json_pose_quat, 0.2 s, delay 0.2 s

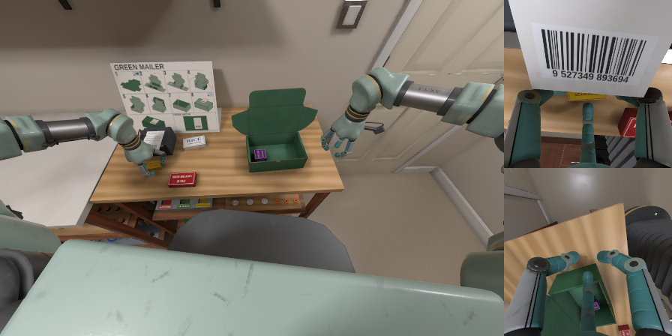R 531 -252 975, 0 0 -100, -79 61 0, 33, tips 0 -24 146, 21 12 147, -21 12 146. L 434 459 870, 0 0 -100, 71 -70 0, 48, tips 0 38 146, 30 -24 146, -17 -10 142. Base. Head 6 56. Camera 97 9 1459, 55 6 -84, 11 -99 0
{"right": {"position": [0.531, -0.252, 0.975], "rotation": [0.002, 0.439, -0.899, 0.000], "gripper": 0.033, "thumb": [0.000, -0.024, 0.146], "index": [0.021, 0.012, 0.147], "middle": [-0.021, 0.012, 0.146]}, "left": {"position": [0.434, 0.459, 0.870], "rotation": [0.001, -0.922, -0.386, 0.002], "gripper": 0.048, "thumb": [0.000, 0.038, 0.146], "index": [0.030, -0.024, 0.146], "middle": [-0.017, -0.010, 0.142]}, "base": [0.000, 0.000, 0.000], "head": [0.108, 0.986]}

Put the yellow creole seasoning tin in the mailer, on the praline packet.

{"right": {"position": [0.530, -0.252, 0.976], "gripper": 0.032, "thumb": [0.000, -0.024, 0.147], "middle": [-0.021, 0.013, 0.147]}, "left": {"position": [0.409, 0.454, 0.917], "rotation": [0.001, -0.922, -0.386, 0.001], "gripper": 0.045, "thumb": [0.000, 0.032, 0.145], "index": [0.029, -0.012, 0.145], "middle": [-0.026, -0.015, 0.145]}}
